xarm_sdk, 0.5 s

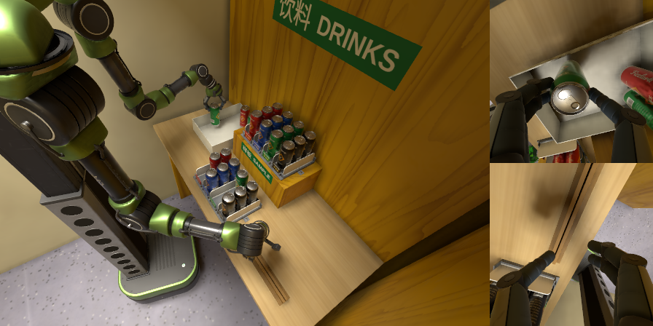R 475 -378 131, 0 -1 -100, -71 -70 1, 49, tips 0 -33 145, 12 32 146, -12 33 146. L 502 443 152, 1 0 -100, 98 -17 1, 49, tips 0 32 145, 12 -33 146, -12 -33 146. Base. Camera 293 -662 1010, 23 60 -77, 96 -29 6
right.set_servo_cartesian([474.5, -378.5, 130.6, 179.6, -0.1, -45.2])
right.set_gripper_position(329)
right.move_thumb(0.0, -33.4, 145.1)
right.move_index(11.5, 32.5, 146.2)
right.move_middle(-11.5, 32.6, 146.2)
left.set_servo_cartesian([502.3, 442.7, 151.8, 179.6, -0.2, 80.0])
left.set_gripper_position(328)
left.move_thumb(0.0, 32.5, 144.8)
left.move_index(11.5, -33.4, 146.5)
left.move_middle(-11.5, -33.1, 146.2)
base.move(0.0, 0.0, 0.0)

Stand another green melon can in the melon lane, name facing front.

right.set_servo_cartesian([474.3, -378.7, 130.6, 179.6, -0.1, -45.2])
right.set_gripper_position(333)
right.move_thumb(0.0, -33.7, 145.2)
right.move_index(11.5, 32.7, 146.1)
right.move_middle(-11.5, 32.9, 146.1)
left.set_servo_cartesian([501.7, 439.8, 284.2, 179.6, -0.3, 80.0])
left.set_gripper_position(228)
left.move_thumb(0.0, 11.8, 139.0)
left.move_index(11.5, -15.5, 142.6)
left.move_middle(-11.5, -15.2, 142.3)
base.move(0.0, 0.1, 0.0)
